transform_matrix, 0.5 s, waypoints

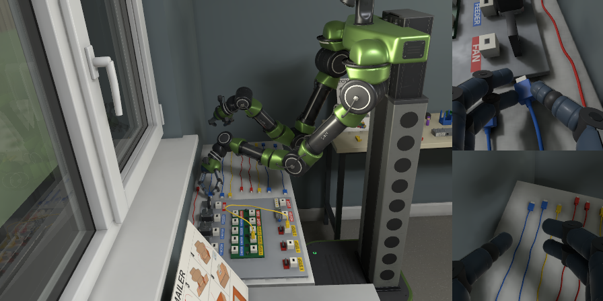R 591 -224 229, 23 -69 -68, -93 -36 4, 30, tips 0 -24 146, 12 23 147, -12 23 146. L 638 60 36, 6 76 -64, 96 -21 -16, 13, tips 0 12 145, 12 -23 146, -12 -15 145. Base. Camera 453 1405 877, 7 -90 -44, -100 -4 -8
right matrix: 0.271 -0.934 0.234 0.591 -0.628 -0.356 -0.692 -0.224 0.729 0.041 -0.683 0.229; gripper: 0.030; thumb: 0.000 -0.024 0.146; index: 0.012 0.023 0.147; middle: -0.012 0.023 0.146
left matrix: 0.260 0.964 0.063 0.638 0.610 -0.215 0.763 0.060 0.749 -0.160 -0.643 0.036; gripper: 0.013; thumb: 0.000 0.012 0.145; index: 0.012 -0.023 0.146; middle: -0.012 -0.015 0.145
base: 0.000 0.000 0.000

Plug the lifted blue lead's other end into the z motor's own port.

right matrix: 0.344 -0.905 0.252 0.597 -0.575 -0.415 -0.706 -0.259 0.743 0.098 -0.662 0.160
left matrix: -0.215 0.972 0.095 0.633 0.884 0.152 0.442 0.078 0.415 0.179 -0.892 0.047; gripper: 0.000; thumb: 0.000 -0.006 0.137; middle: -0.012 0.008 0.134
